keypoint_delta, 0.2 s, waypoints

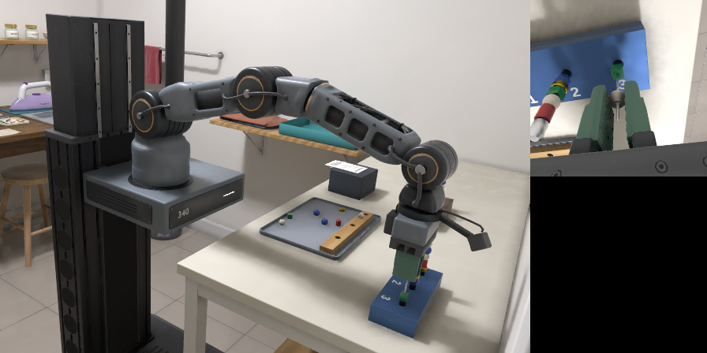R 274 374 675, -1 100 0, -55 0 -84, 15. Base. Camera 477, 3 32 95, 100 -8 0

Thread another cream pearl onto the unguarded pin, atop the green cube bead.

R500521500497500496503500504 B500500500
